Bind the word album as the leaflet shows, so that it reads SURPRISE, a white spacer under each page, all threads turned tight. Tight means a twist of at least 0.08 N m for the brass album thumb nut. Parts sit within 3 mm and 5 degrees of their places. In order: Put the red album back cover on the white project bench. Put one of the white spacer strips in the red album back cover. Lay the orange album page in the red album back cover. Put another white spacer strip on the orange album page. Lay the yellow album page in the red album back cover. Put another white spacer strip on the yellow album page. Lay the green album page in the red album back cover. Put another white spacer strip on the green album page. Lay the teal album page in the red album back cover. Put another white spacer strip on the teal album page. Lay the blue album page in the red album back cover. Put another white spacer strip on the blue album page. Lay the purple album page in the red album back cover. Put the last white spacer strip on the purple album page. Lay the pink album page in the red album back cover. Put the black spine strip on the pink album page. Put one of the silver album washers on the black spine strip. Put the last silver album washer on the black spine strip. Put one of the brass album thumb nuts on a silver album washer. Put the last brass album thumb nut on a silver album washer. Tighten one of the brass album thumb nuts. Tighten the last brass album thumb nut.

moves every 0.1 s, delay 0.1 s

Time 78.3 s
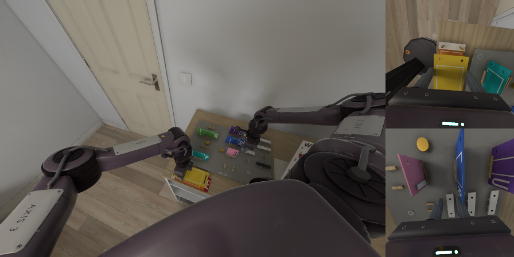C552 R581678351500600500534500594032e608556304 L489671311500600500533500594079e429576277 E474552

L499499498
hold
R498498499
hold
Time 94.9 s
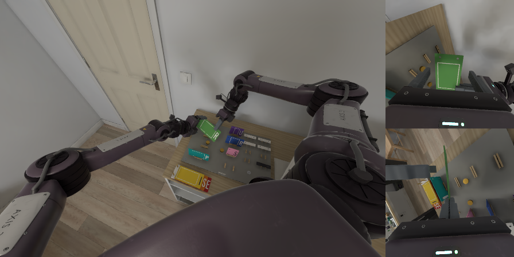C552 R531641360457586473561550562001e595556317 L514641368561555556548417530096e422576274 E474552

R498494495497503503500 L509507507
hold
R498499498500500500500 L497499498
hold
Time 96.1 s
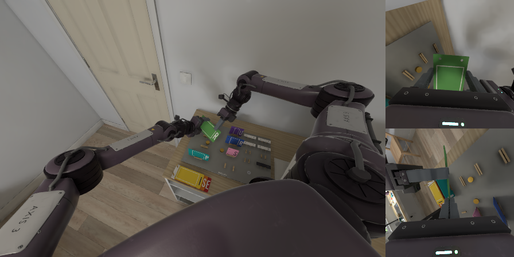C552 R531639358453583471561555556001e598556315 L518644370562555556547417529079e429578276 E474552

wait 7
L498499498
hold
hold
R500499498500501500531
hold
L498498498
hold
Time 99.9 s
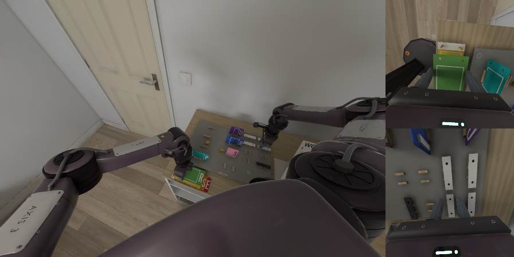C552 R608677357500600500534500594032e610557301 L489671311500600501535499594079e429577276 E474552

hold
hold
hold
L499499499
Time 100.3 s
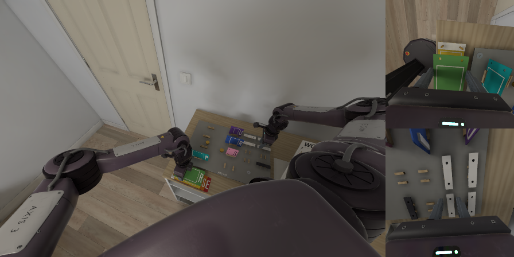C552 R608678357500600500534500594032e610557301 L489671311500600501536499593079e428578276 E474552

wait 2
L500499499
hold
L499499499
hold
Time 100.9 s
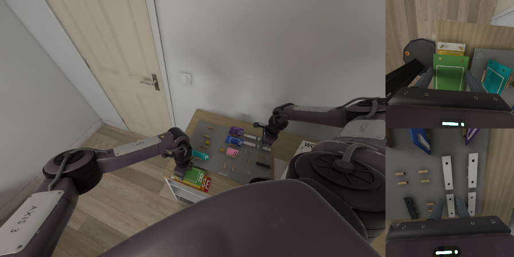C552 R608677357500600500534500594032e610557301 L489671311500600501536499593079e428578276 E474552

hold
hold
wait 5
R500505499 L493501501
R500512499 L488502503
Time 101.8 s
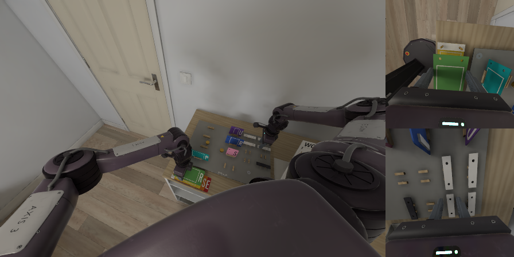C552 R608678357500600500534500594032e610557301 L489671311500600501536499593079e428578276 E474552

R500514498500499499500 L487504504500500499500
R500512499 L489505503
R500506499501500500500 L493503500
R500501498 L498500498500501500500
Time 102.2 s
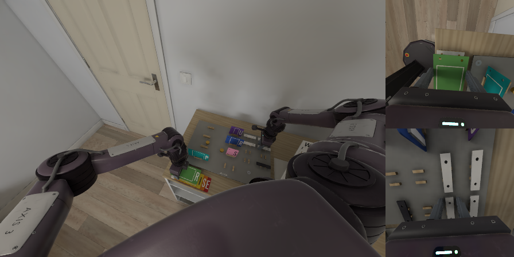C552 R608684357500600500533500594032e608560303 L484673313501600501536499593079e426578275 E474552

hold
L500499498500500500500
hold
hold
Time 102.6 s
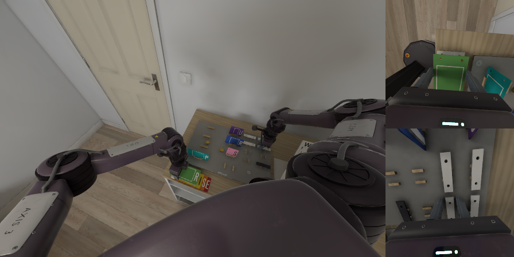C552 R608684357500600500533500594032e608560304 L484673313501600501536499593079e425578275 E474552

L499499499
R499498500
hold
hold
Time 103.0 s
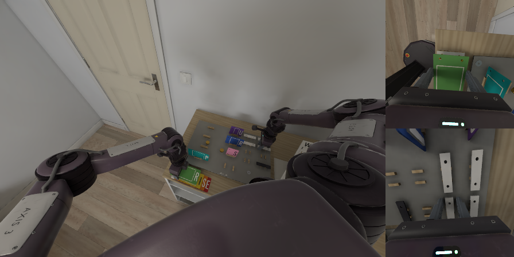C552 R608684358500600500533500594032e608560304 L484673313501600500536499593079e425578275 E474552

hold
R499499498500500500468 L500502499
L500504499
L500505498
L500506498
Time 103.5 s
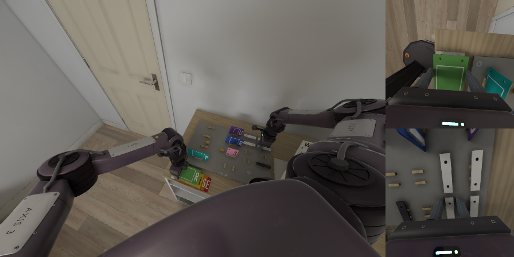C552 R608684358500600500533500594028e608560304 L484675313501600500536499593079e426578275 E474552

L499510498
L499514498
R500499499 L500516499
L499515499
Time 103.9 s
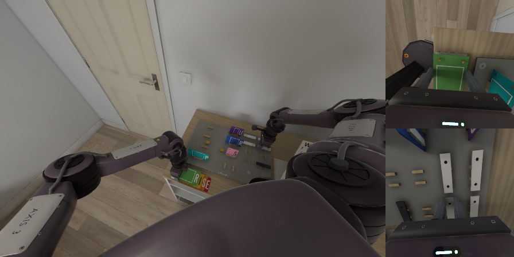C552 R608684358500600500533500594019e608560304 L484680313501600500536499593079e427580274 E474552

L499509498
hold
hold
L500499499
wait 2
R500499498
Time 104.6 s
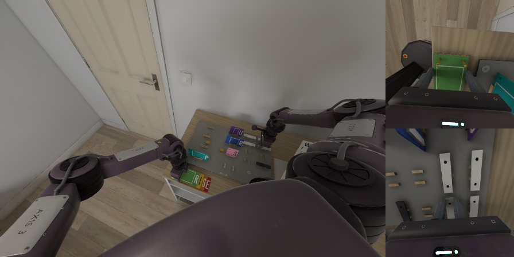C552 R608684358500600500533500594019e608560304 L484684313501600500536499593079e428582274 E474552

L501499498
hold
R500499498
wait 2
R499485498 L500500499500500500517
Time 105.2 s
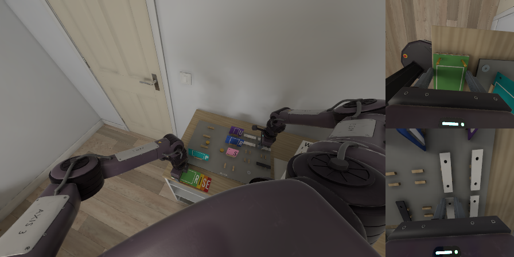C552 R609684357500600500533500594019e608560304 L484684313501600500536499593079e429582274 E474552

R497470497500499500500
R485461493500495500500
R469460486500490500500 L499499498
R454470481500485500500
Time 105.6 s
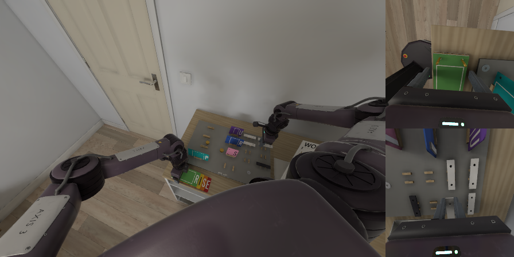C552 R604671356500600501528499596019e612555298 L484684313501600500536499593096e428583274 E474552

R443481477499481500500 L498498499
R439486475499479500500 L499498499
R439487476500479500500 L499495499
R439489475500480500500 L500483499
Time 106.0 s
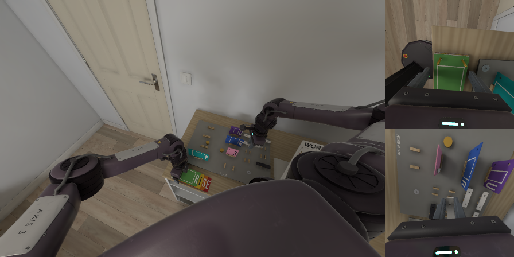C552 R580663346501600500500500600019e615552294 L484683313501600500536500593096e429582274 E474552

R440490474500480500500 L500470501
R439491474499479501500e485506525 L499457510504502498500
R439493474499479501500e479505531 L499448521508505495500
R439496476500479500500e472508535 L499445531511507493500
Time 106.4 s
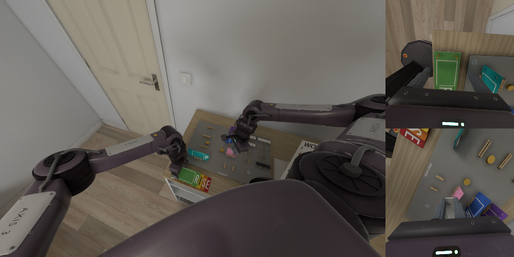C552 R553659335500600500468500595019e611555300 L484668317503600505538494592096e424577275 E474551

R439499475500479500500e465512537 L499448538514509491500
R439502474500480500500e458514538 L499458545516510490500
R439503474500480500500e451513538 L499470550518511488500
R440505474500479500500 L500483554520512487500
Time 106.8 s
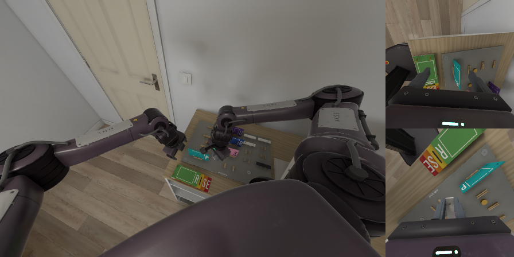C552 R527659324500600500440500580019e596559316 L484648335519595525548469582096e415567274 E474552

R440507475500479501500 L500492554521512488500
R439509475500480501500 L499497553520512488500e497510495
R440509475500480500500 L499497553520512487500e503512498
R442509475500480500500 L499497551521512488500e511515502
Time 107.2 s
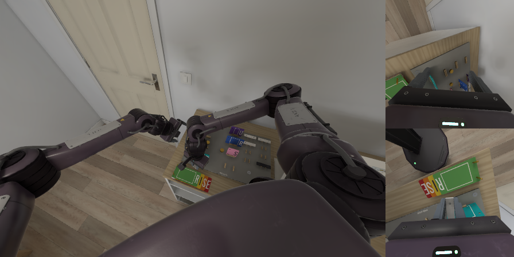C552 R501663313500600500418500558019e571566329 L484644359541579545553438559096e410569270 E474552

R445509476500481501500 L499498547520511489500
R461512483500487501500 L499497537516508491500
R480514490500493501500 L500498524511506493500
R493510495500497501500 L502499511
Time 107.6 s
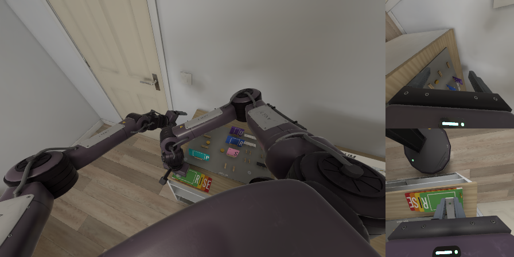C552 R481668305500600500407500537019e546571330 L484643378559558556549419532096e417575272 E474552

R498504498 L502500502502501499500
R500501499
hold
L499499498
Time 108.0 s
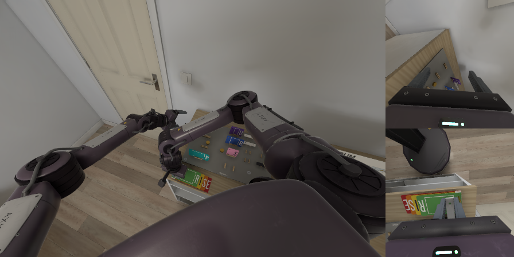C552 R480670304499600500406499535019e543573330 L484643380562555556548417529096e419576273 E474552

hold
hold
hold
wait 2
R493502504500500499500
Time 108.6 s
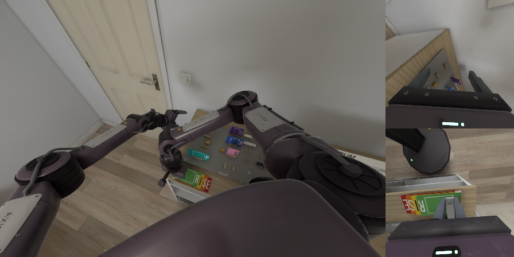C552 R480670305499600500406500535019e543573330 L484643380562555556548417529096e419576273 E474552

R487504508500499498500
R486505508
R488505507500500499500
R493503504
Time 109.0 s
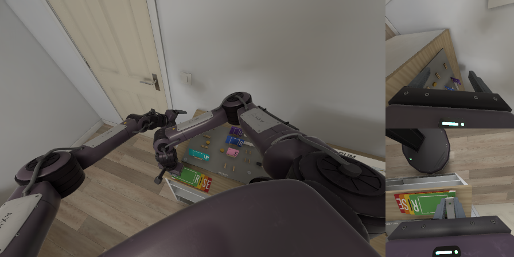C552 R475672308502600499406502534019e539574329 L484643381562555556548417529096e420576273 E474552

hold
R501500499
hold
hold
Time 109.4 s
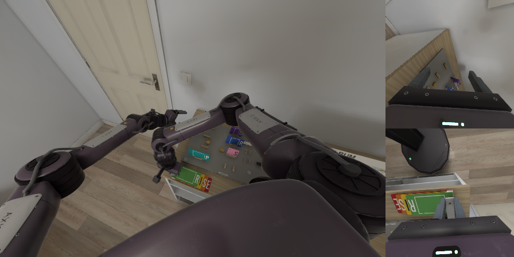C552 R474673309502600499406502535019e537574328 L484643380562555556548417529096e419576273 E474552

hold
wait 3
R501502499
R501506499
R501509499499500501500
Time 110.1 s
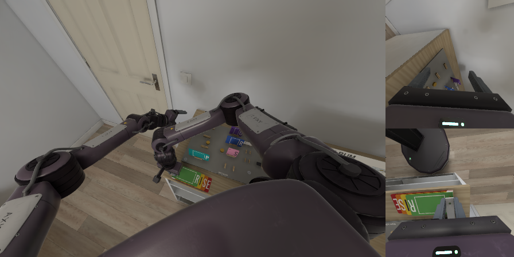C552 R474674309502600499406502535019e537574328 L484643380562555556548417529096e420576273 E474552

R500511499
R500516499500500500500e494506497
R500519499e492505497
R500512499e497504498
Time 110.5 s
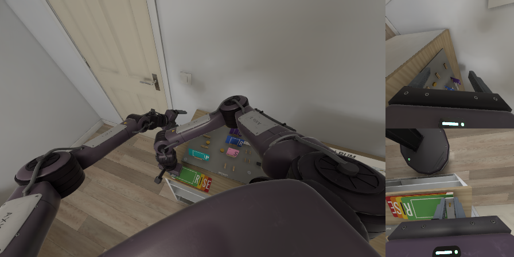C552 R474679309501600498406502535019e537577327 L484643380562555556548417529096e419576273 E474551

hold
hold
hold
hold
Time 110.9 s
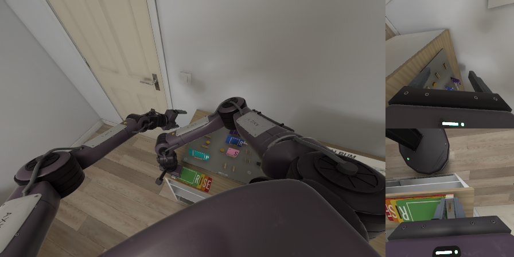C552 R474682309501600498406502535019e536578327 L484643380562555556548417529096e419576273 E474552

R500500499500500500513
hold
hold
hold
hold
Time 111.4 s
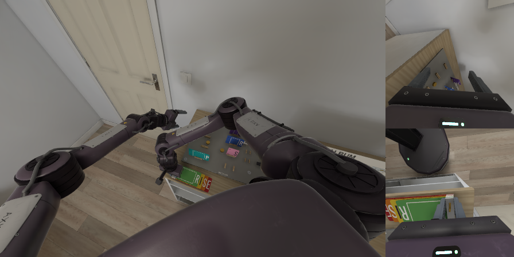C552 R474682309501600498406502535019e536578327 L484643380562555556548417529096e419576273 E474552

hold
R500497499
R500486499
R501473500500501500500
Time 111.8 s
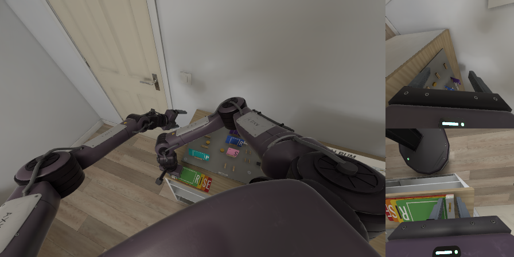C552 R474682309501600498406502535032e536578327 L484643380562555556548417529096e419576273 E474552

R507464503501507500500
R515461507501515500500
R525471513500524500500e528483507
R533484518500532499500e533482506
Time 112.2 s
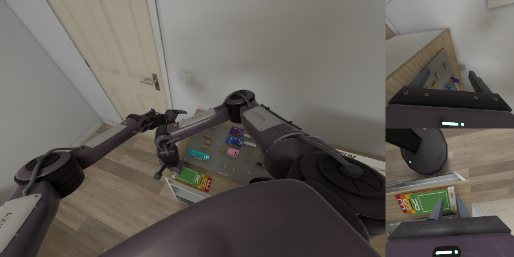C552 R477668311501600499411501545032e543571330 L484643380562555556548417529096e420576273 E474552

R536490519500536499500e537486503
R536490519500537500500
R536489519500537500500
R537490519500536499500
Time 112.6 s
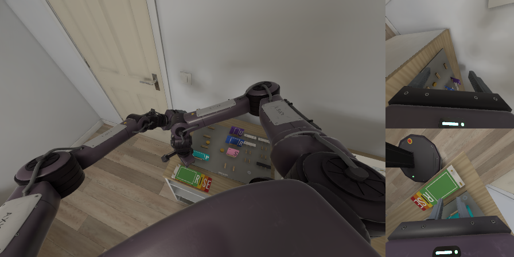C552 R492662320500600499445501584032e559565331 L484643380562555556548417529096e419576272 E474552

R536490519501536499500
R535490519501536500500
R534491518501535500500
R531494517500532500500
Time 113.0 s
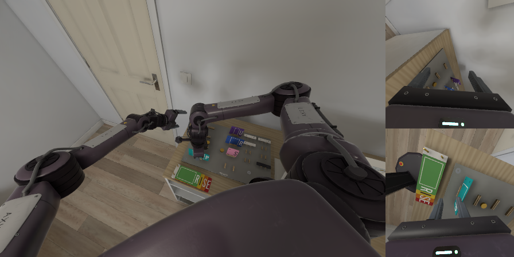C552 R508658329500600500498500600032e577563327 L484643380562555556548417529096e419576272 E474552

R521504511500522499500
R510513504500511499500e502501499
R503511501500504500500
R500504500
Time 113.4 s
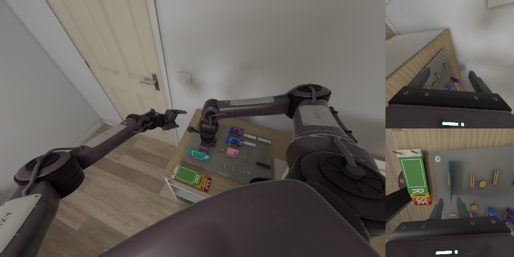C552 R518659334500600500533500595032e584563323 L483643380562555556548417529096e419576273 E474552

hold
R500500498
hold
hold
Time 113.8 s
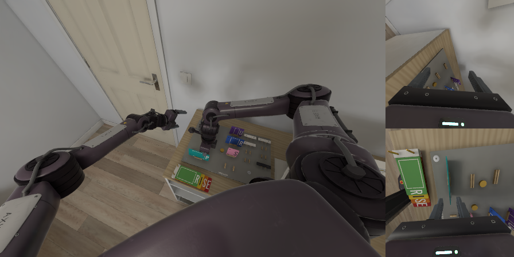C552 R518661335500600500533500594032e585563323 L483643380562555556548417529096e419576272 E474552

hold
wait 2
R499498498
hold
hold
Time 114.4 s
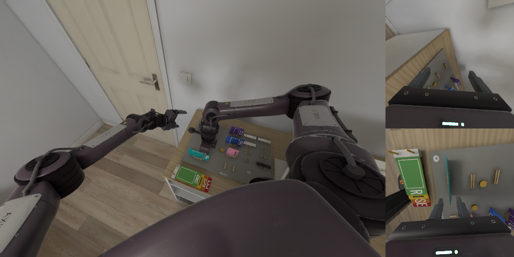C552 R518661334500600500533500594032e585563323 L484643380562555556548417529096e419576272 E474552

hold
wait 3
R500508499500501500500
R500516499
R501518499501500499500
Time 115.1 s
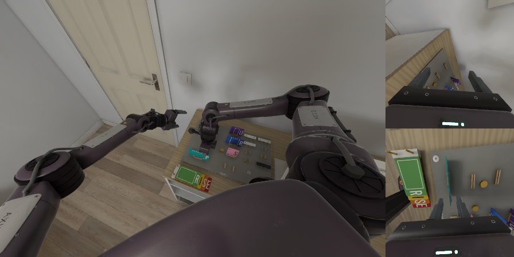C552 R518663335500600500534501594032e585563323 L483643380562555556548417529096e419576273 E474552

R501515499
R500508498
R500502498
hold
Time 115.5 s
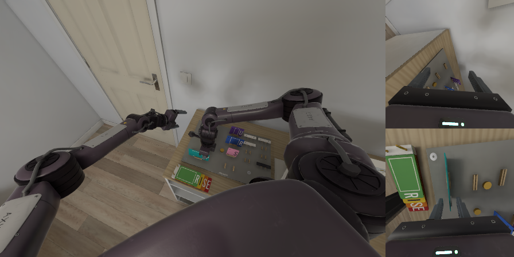C552 R518669335501600500534500594032e583566323 L484643380562555556548417529096e419576272 E474552

hold
R500499499500501500468
hold
R499499499500500500500
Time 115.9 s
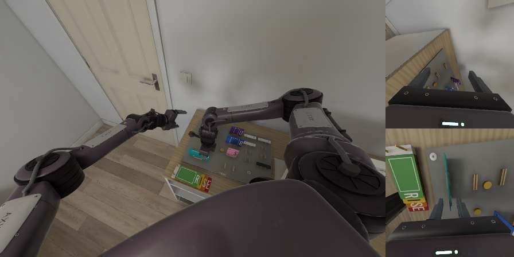C552 R518669335500600500535500594032e583566323 L483643380562555556548417529096e419576272 E474552

hold
hold
hold
hold
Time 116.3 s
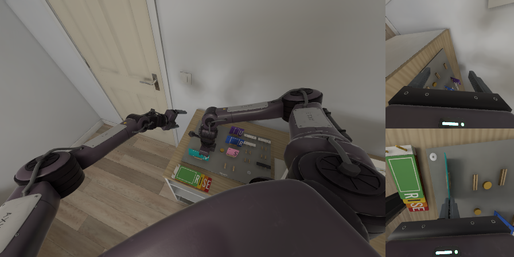C552 R518669335500600500534500594001e583566323 L484643380562555556548417529096e419576272 E474552

hold
R500487499
R501475500500501501500
R504470508496506505500
R509471516491511509500 L502498497
